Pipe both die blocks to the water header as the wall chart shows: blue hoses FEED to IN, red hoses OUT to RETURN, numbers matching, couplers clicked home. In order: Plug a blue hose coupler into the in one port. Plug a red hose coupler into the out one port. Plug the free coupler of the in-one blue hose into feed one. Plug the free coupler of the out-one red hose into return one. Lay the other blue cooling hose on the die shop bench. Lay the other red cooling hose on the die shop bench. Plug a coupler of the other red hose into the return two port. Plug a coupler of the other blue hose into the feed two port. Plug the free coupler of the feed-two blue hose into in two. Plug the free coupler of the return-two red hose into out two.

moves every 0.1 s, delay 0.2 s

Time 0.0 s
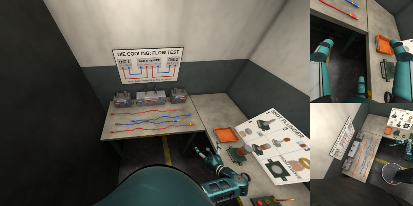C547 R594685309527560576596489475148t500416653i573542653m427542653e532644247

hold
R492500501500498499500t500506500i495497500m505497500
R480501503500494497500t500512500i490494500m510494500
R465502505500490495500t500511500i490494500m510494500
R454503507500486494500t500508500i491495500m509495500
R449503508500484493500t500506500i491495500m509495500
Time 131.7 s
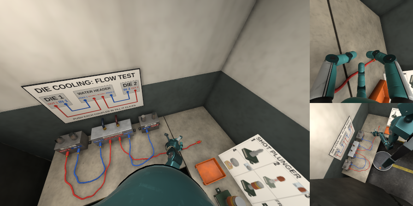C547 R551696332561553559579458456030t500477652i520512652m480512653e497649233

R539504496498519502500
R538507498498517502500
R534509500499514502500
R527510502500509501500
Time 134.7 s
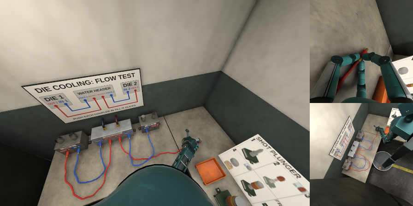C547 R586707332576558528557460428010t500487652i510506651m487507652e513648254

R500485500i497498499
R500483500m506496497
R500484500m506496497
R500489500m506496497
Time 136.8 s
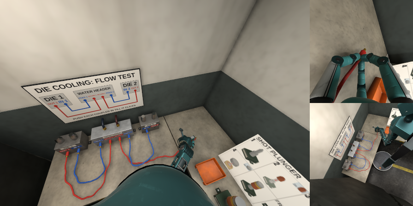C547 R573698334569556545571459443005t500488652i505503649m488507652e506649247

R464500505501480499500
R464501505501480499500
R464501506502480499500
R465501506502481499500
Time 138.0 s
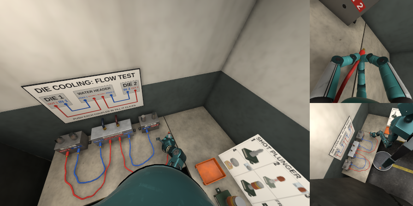C547 R527698342512550586589457513005t500488652i505503649m488507652e501650240

R468500507502481501500
R471500507501483501500
R476500508501486500500
R481500509500490500500
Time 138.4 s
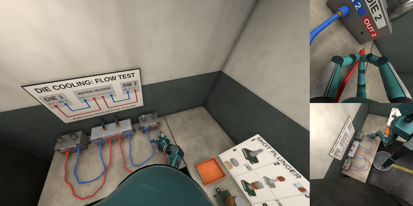C547 R513698345489548587583456535005t500488652i505503649m488507652e503650243

R487500509500494500500
R493500505500497500500
hold
hold
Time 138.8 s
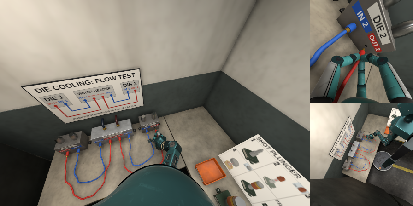C547 R505698348478547585578456545005t500488652i505503649m488507652e505649248

hold
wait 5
R499497502
R498494505
R498495506
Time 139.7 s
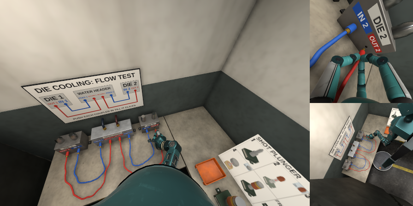C547 R505698348478547585578456545005t500488652i505503649m488507652e505649248

R499498504
R499500504
R498500504
R498500505
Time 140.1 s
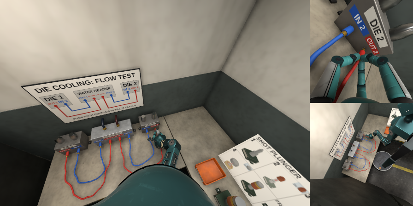C547 R505696350478547585578456545005t500488652i505503649m488507652e505649249

R498500505
R498500506
R498500507t500512494i491495494m516491491
Rt500514493i490494493m518490489
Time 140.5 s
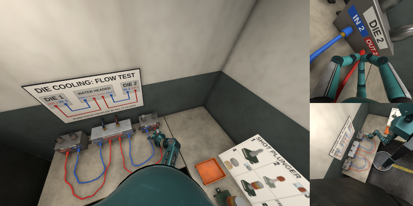C547 R504696352478547585578456545005t500488652i505503649m488507652e506649251

Rt500515492i488493492m520489488
hold
hold
R499502505503500501500
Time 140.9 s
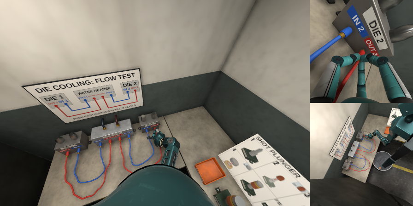C547 R503696353478548585578456545004t500488652i504503648m488507652e506649252

R499503504506499502500
R500504504507499502500
R499504505506500502500
R499502506504500501500
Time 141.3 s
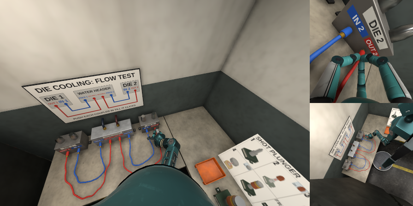C547 R504697353477544587578455544004t500488652i504503648m488507652e506649252

R498500508
R497499512501500500500
R496499514
R496499516
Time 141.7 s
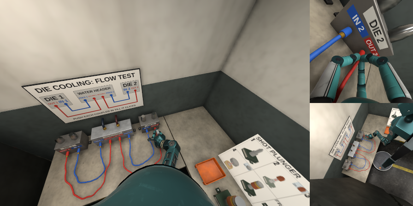C547 R503698354476539589578454542004t500488652i504502648m488507652e506649252

R495499517
R495499517
R495498517t500512494i491495494m518490489
R495499517t500508496i496498498m513493493
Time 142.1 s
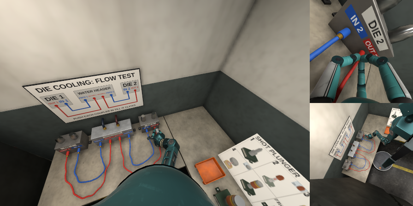C547 R503698356476540589579454542003t500489651i504502648m487507652e506649254

R495499516t500504499i501501502m507496497
R497499511
R499499506
R501500500
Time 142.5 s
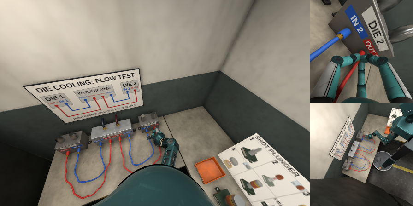C546 R502698357476540588579455542004t500489651i504502648m487508652e506649256

R503500495
R502501495
R501501496t500506498i499499499m508495496
Rt500507497i497498498m509495495
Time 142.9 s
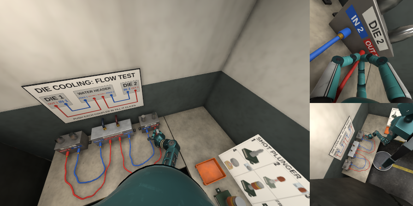C547 R504697354476539589578454541005t500488652i505503649m487507653e506649251

R501501497t500508496i496498498m511494494
Rt500509496i496497498m512493494
Rt500510495i495497497m513493493
hold
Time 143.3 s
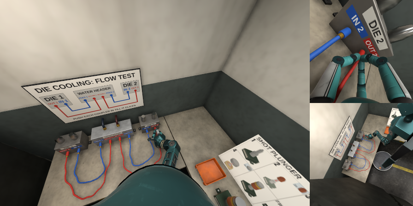C547 R504697353476538589579454541003t500489652i504502649m488507653e506649251

R500500499t500505497i500500499m508496495
R499500501t500495499i510506503m499501498
Rt500489500i517510504m492504500
R500499499t500497501i509505504m499501501
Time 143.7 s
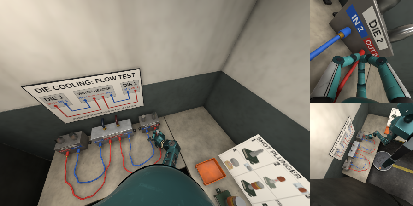C547 R504698353476538589579454541002t500488652i503501648m488507653e506649251

R502491492t500495501i507504502m495503501
R504480483t500492500i508505501m493504500
R506468474498502499500t500486500i513507500m488507500
R505461468496504499500t500488500i511506500m489506500
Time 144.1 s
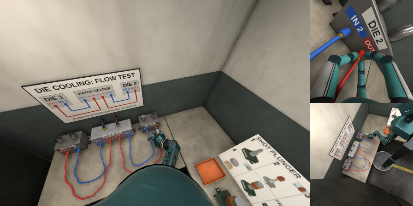C547 R504696353476539589579454541020t500482653i515509652m484509653e506649250

R504459465494506498500i507504500
R503460464492507498500
R503465468493507499500
R503471473494506499500
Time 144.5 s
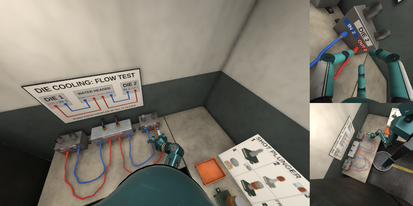C547 R506682340481544588580455540048t500467653i527516653m472516653e500650239

R502478480495504499500
R501484485497503500500
R501491493
hold
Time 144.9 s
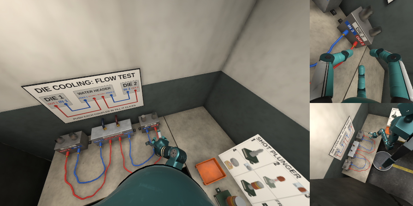C547 R507670329489552585582457537050t500467653i529516653m471517653e496649231

R500500500500500500500
hold
hold
hold
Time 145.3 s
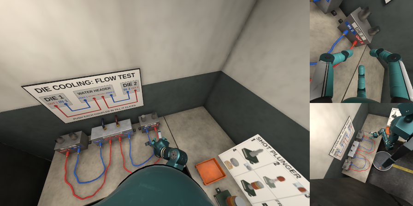C547 R507667326490553584583458537050t500467653i529517653m471517653e495649231

hold
hold
hold
hold
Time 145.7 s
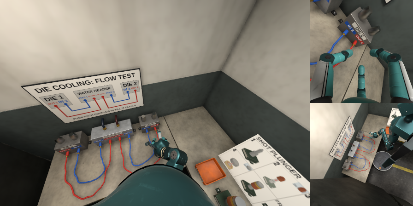C547 R507667326490553584583458536050t500467653i529517653m471517653e495649230

hold
hold
hold
hold
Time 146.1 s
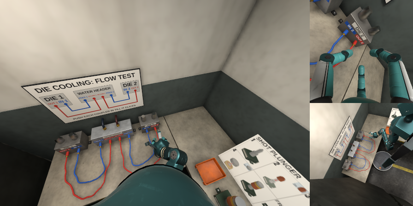C547 R507667326490553584583458536050t500467653i529517653m471517653e495649230

done
